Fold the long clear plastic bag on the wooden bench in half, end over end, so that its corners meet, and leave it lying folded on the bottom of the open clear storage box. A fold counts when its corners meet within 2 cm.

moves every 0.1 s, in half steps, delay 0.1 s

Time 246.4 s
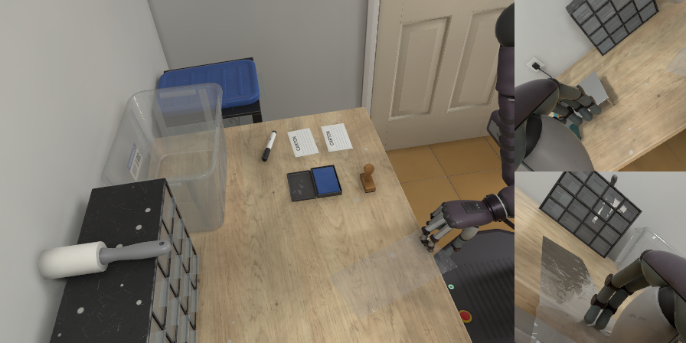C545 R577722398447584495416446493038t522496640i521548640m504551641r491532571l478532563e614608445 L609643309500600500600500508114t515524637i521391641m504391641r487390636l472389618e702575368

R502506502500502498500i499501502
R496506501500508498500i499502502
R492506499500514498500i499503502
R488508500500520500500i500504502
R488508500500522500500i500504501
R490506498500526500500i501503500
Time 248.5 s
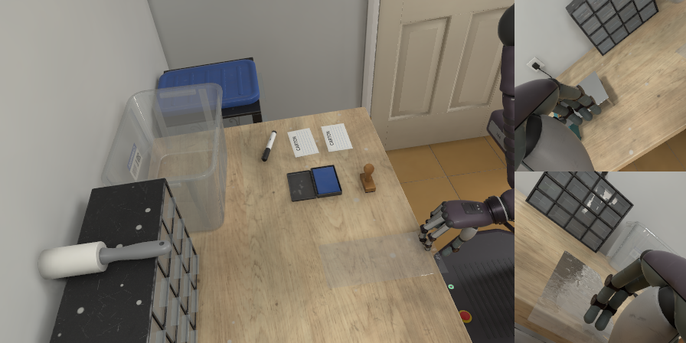C545 R576721398447585498415447496038t522496640i521549641m504549641r491532571l478532563e615607445 L608643309500600500600500508114t515524637i521391641m504391641r487390636l472389618e702575368

R507514503
R509512504
R510508502
Ri499500500
hold
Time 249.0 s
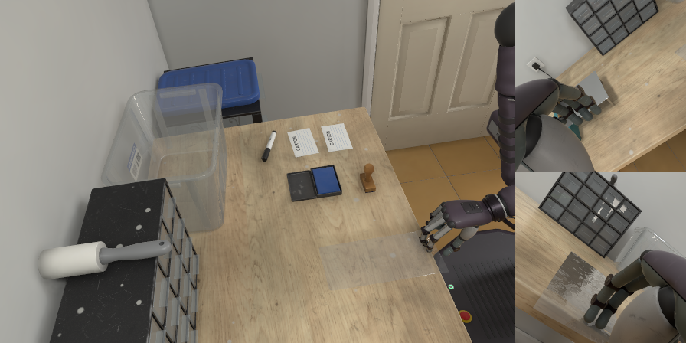C545 R577722398446584496416446493040t522496640i521550641m504552641r491532571l478532563e614608445 L608643309500600500600500508114t515524637i521391641m504391641r487390636l472389618e702575368

Ri498499499m500496499
Ri499498499m500493498
Ri500497498m500491497
Ri501498499m500489496
Ri501500500m500488496
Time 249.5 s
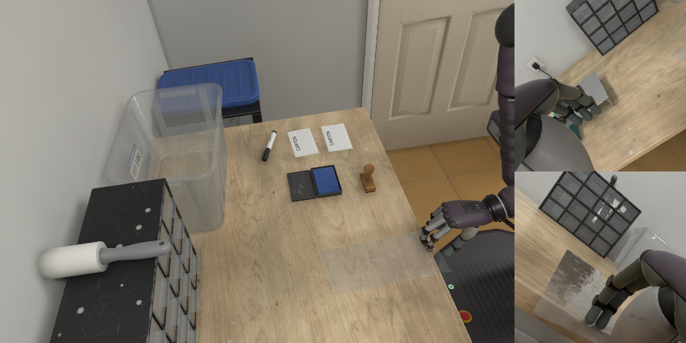C545 R577722398446584496416446493038t522496640i520548639m504550641r491532571l478532563e614608445 L608643309500600500600500508114t515524637i521391641m504391641r487390636l472389618e702575368

Rm501489496
Ri500501501m501491497
Ri500501501m502495498
Rm502498499
R504508503t500514500i500498498m501507499
Rt499528502m499509499
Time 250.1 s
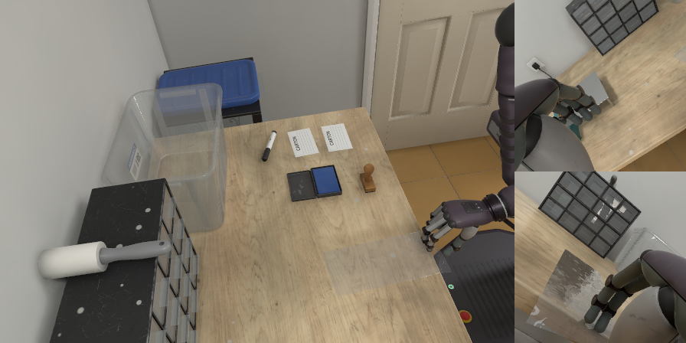C545 R577722398446584496416446493037t522496640i521549641m505546639r491532571l478532563e614608445 L608643309500600500600500508114t515524637i521391641m504391641r487390636l472389618e702575368

Rt499534500i500497498m497509499
Rt500529498i499493497m498505501
Ri499490496m499500502
Ri499488495
Ri499487495m501497501
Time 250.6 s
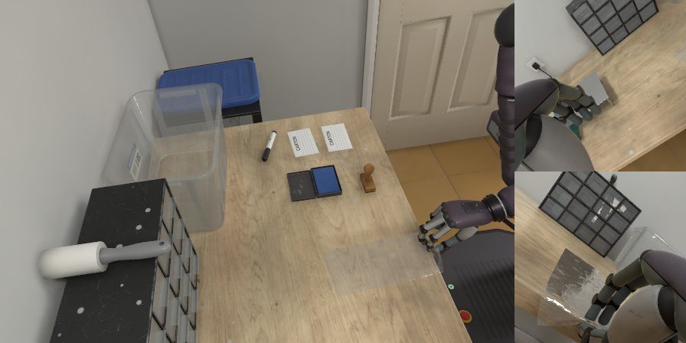C545 R577723398446584495416446493003t521535640i521549639m503556639r491532571l478532563e614608445 L608643309500600500600500508114t515524637i521391641m504391641r487390636l472389618e702575368

hold
Ri498487495
Ri497487494
Ri497486493
Ri498486492
hold
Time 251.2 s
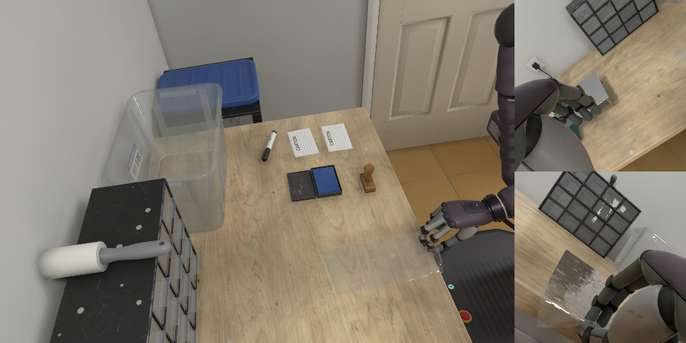C545 R577722397446584495416446493002t520533640i520547639m504553640r491532571l478532563e614608445 L608643309500600500600500508114t515524637i521391641m504391641r487390636l472389618e702575368

hold
Ri499488493
Ri499489494
hold
Ri498490495
R502496502505498495500i498491496
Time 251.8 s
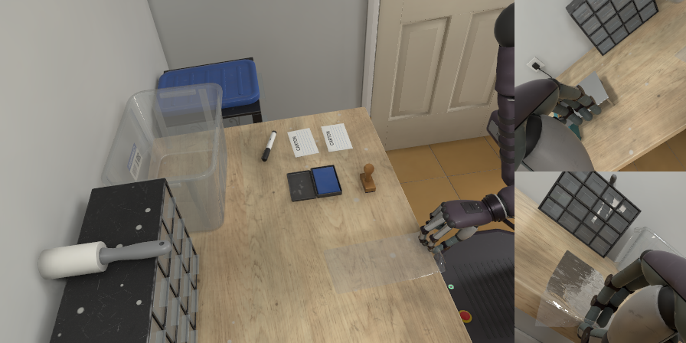C545 R576722398446584495416446493002t521533640i521546638m504553640r491532571l478532563e614608445 L608643309500600500600500508114t515524637i521391641m504391641r487390636l472389618e702575368

R498482502510494492500
R491466502513492486500i499492497
R486452501515492485500i500496499m500501500
R476440499514494480500i501500500m500502500
R464432497511496476500i501501500m500503500
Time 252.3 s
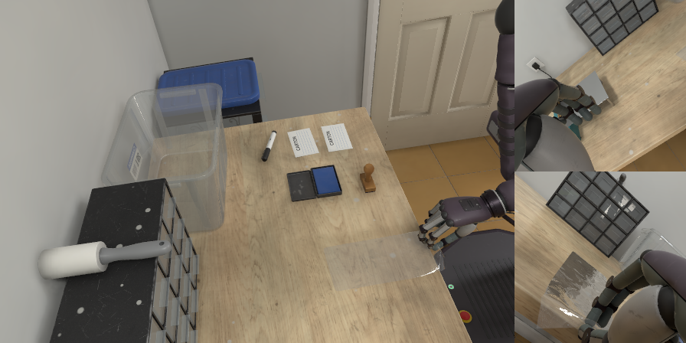C545 R575718398453588500413453486002t520532640i520545639m504554640r491532571l478532563e616601452 L608643309500600500600500508114t515524637i521391641m504391641r487390636l472389618e702575368

R450422493508498471500
R441416491506500467500
R431416489507500465500i500499500
R427418488505500464500
R419426487505500464500
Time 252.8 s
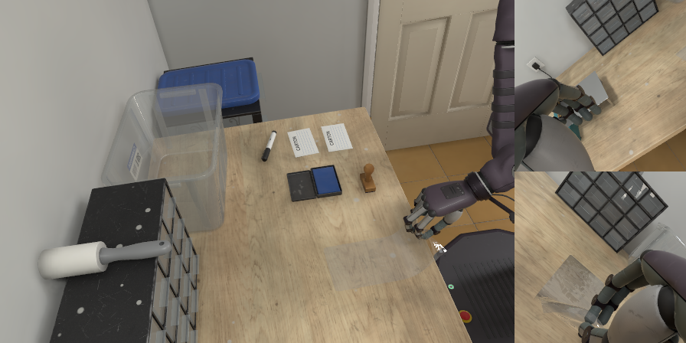C545 R565703396473596505405474483003t521534640i521548639m504556640r491532571l478532563e619591466 L608643309500600500600500508114t515524637i521391641m504391641r487390636l472389618e702575368

R413432486504500466500
R408448483504498466500
R401466483506498467500
R401494483506498469500
R403518486505500474500
